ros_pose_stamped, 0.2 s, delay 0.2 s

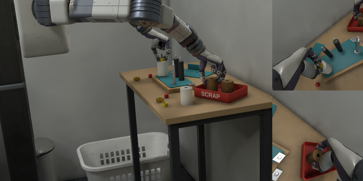R 660 -190 58, 0 0 -100, 100 0 0, 39, tips 15 18 125, 24 72 126, 5 72 125, -10 42 56, -22 41 51. L 546 106 110, 1 -1 -100, -100 -2 -1, 16, tips 14 -30 124, 24 -61 126, 6 -60 125, -10 -43 56, -22 -41 51. Base. Camera -4 -1795 540, 21 94 -28, 97 -24 -8
right_pose: {position: {x: 0.6600, y: -0.1896, z: 0.0581}, orientation: {x: 0.707, y: 0.707, z: 0.000, w: 0.002}}
right_gripper: {position: 0.0394}
right_thumb: {thumb_x: 0.0154, thumb_y: 0.0176, thumb_z: 0.1246}
right_index: {index_x: 0.0242, index_y: 0.0722, index_z: 0.1258}
right_middle: {middle_x: 0.0054, middle_y: 0.0717, middle_z: 0.1254}
right_ring: {ring_x: -0.0101, ring_y: 0.0424, ring_z: 0.0561}
right_little: {little_x: -0.0219, little_y: 0.0412, little_z: 0.0512}
left_pose: {position: {x: 0.5458, y: 0.1060, z: 0.1099}, orientation: {x: -0.715, y: 0.699, z: -0.006, w: 0.002}}
left_gripper: {position: 0.0159}
left_thumb: {thumb_x: 0.0143, thumb_y: -0.0298, thumb_z: 0.1244}
left_index: {index_x: 0.0243, index_y: -0.0613, index_z: 0.1258}
left_middle: {middle_x: 0.0061, middle_y: -0.0601, middle_z: 0.1253}
left_ring: {ring_x: -0.0101, ring_y: -0.0431, ring_z: 0.0560}
left_little: {little_x: -0.0217, little_y: -0.0413, little_z: 0.0511}
base: {forward: 0.0000, left: 0.0000, turn_left: 0.000}

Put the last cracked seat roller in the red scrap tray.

right_pose: {position: {x: 0.6587, y: -0.1896, z: 0.0787}, orientation: {x: 0.704, y: 0.710, z: -0.001, w: 0.002}}
right_gripper: {position: 0.0583}
right_thumb: {thumb_x: 0.0153, thumb_y: 0.0091, thumb_z: 0.1245}
right_index: {index_x: 0.0242, index_y: 0.0837, index_z: 0.1259}
right_middle: {middle_x: 0.0054, middle_y: 0.0832, middle_z: 0.1254}
right_ring: {ring_x: -0.0100, ring_y: 0.0403, ring_z: 0.0608}
right_little: {little_x: -0.0209, little_y: 0.0391, little_z: 0.0553}
left_pose: {position: {x: 0.5456, y: 0.1061, z: 0.1331}, orientation: {x: -0.718, y: 0.696, z: -0.006, w: 0.002}}
left_gripper: {position: 0.0302}
left_thumb: {thumb_x: 0.0153, thumb_y: -0.0239, thumb_z: 0.1244}
left_index: {index_x: 0.0243, index_y: -0.0696, index_z: 0.1258}
left_middle: {middle_x: 0.0061, middle_y: -0.0691, middle_z: 0.1252}
left_ring: {ring_x: -0.0100, ring_y: -0.0424, ring_z: 0.0602}
left_little: {little_x: -0.0213, little_y: -0.0387, little_z: 0.0553}
base: {forward: -0.0001, left: 0.0000, turn_left: 0.000}
